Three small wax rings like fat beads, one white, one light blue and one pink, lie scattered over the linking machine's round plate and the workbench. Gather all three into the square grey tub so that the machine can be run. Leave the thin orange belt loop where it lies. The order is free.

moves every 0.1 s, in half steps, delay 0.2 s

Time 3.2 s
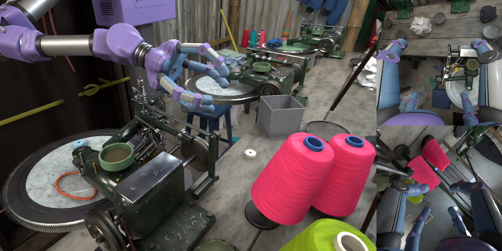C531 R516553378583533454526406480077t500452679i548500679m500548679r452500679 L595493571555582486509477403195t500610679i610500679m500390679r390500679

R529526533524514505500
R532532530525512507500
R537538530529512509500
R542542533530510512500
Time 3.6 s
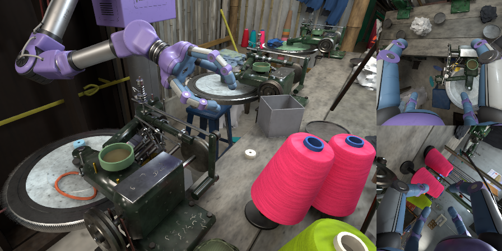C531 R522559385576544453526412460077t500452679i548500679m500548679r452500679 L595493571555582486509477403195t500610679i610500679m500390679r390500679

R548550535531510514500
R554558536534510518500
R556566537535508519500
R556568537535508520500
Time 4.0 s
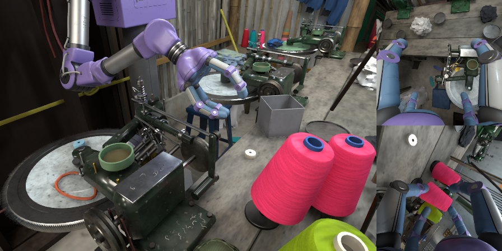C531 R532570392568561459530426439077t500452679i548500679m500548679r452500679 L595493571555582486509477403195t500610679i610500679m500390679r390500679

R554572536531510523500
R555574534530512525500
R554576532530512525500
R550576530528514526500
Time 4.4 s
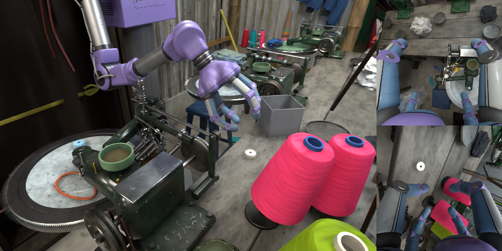C531 R543586401554579472535448422077t500452679i548500679m500548679r452500679 L595493571555582486509477403195t500610679i610500679m500390679r390500679

R545574526524516524500
R539570520520518523500
R527554513516514518500
R517536510510510511500
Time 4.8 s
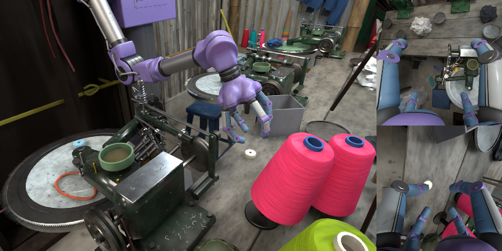C531 R551601406539590482533468412077t500452679i548500679m500548679r452500679 L595493571555582486509477403195t500610679i610500679m500390679r390500679

R509518504505506504500
hold
hold
hold
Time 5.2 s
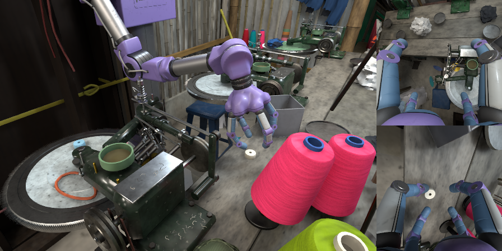C531 R554608408531594485530476408077t500452679i548500679m500548679r452500679 L595493571555582486509477403195t500610679i610500679m500390679r390500679

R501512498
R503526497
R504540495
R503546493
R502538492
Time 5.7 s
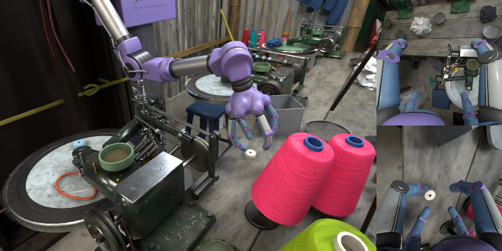C531 R555611407531594485529476408077t500452679i548500679m500548679r452500679 L595493571555582486509477403195t500610679i610500679m500390679r390500679

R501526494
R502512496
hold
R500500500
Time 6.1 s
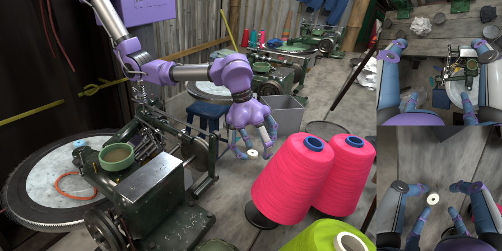C531 R555619406531594485530476408077t500452679i548500679m500548679r452500679 L595493571555582486509477403195t500610679i610500679m500390679r390500679

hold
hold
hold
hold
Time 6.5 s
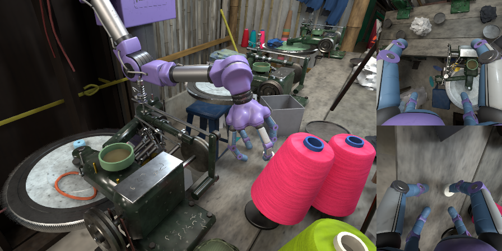C531 R555619406531594485530476408077t500452679i548500679m500548679r452500679 L595493571555582486509477403195t500610679i610500679m500390679r390500679

R499490502
R499476506
R498456510
R502440514
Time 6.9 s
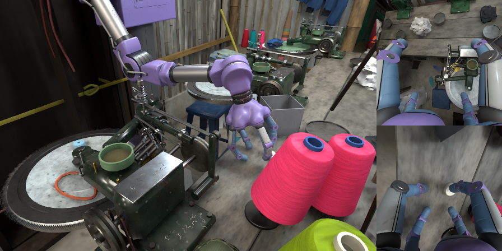C531 R555617406531594485530476408077t500452679i548500679m500548679r452500679 L595493571555582486509477403195t500610679i610500679m500390679r390500679

R525430507504504506500
R551436499505506509500
R562474494502508505500
R554516492498508499500
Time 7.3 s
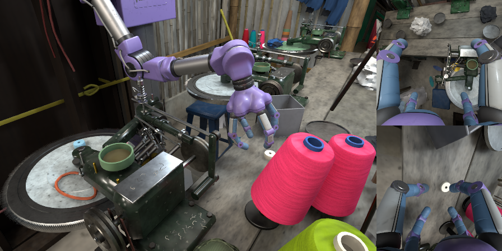C531 R558605408529595486528477407077t500452679i548500679m500548679r452500679 L595493571555582486509477403195t500610679i610500679m500390679r390500679

R538530494496506494500
R522526495
hold
R501506498499500497500
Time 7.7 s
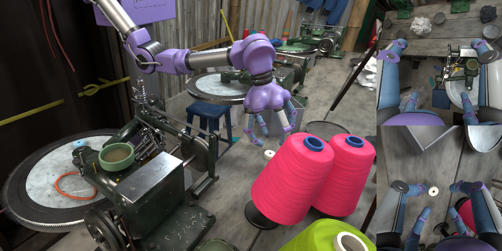C531 R568607407529594484524477406077t500452679i548500679m500548679r452500679 L595493571555582486509477403195t500610679i610500679m500390679r390500679

hold
hold
hold
R505512498
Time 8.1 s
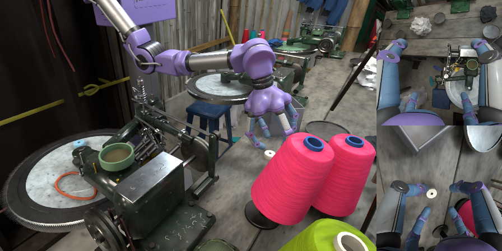C531 R569608406530594483523476406077t500452679i548500679m500548679r452500679 L595493571555582486509477403195t500610679i610500679m500390679r390500679

R509524495
R509538491
R506546487
R504540491
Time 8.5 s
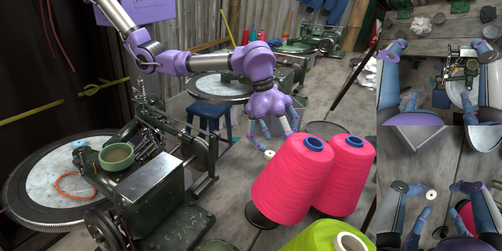C531 R570611406530594484523476406077t500452679i548500679m500548679r452500679 L595493571555582486509477403195t500610679i610500679m500390679r390500679

R503526493
R502512496
hold
hold
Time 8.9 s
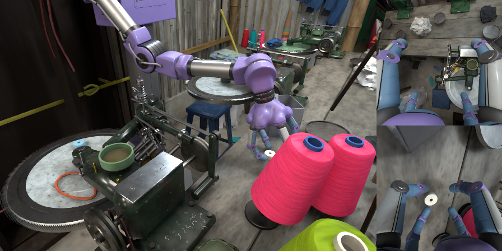C531 R571619404530594483523476406077t500452679i548500679m500548679r452500679 L595493571555582486509477403195t500610679i610500679m500390679r390500679

hold
Rt500512500i488500500m500488500r512500500
hold
Rt500512500i487500500m500487500r513500500
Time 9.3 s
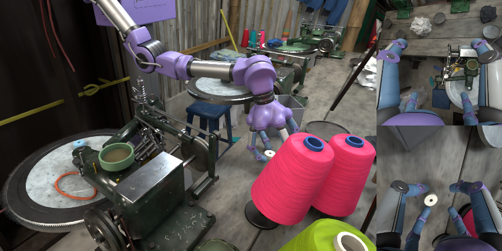C531 R571619404530594483523476406073t500454679i546500679m500546679r454500679 L595493571555582486509477403195t500610679i610500679m500390679r390500679

Rt500502500i496500499m500496499r504500499
R500502500t500506497i490500496m500491496r510500496
Rt500511495i485500493m500485493r516499493
R500500500t500514494i482500492m500482492r519499492
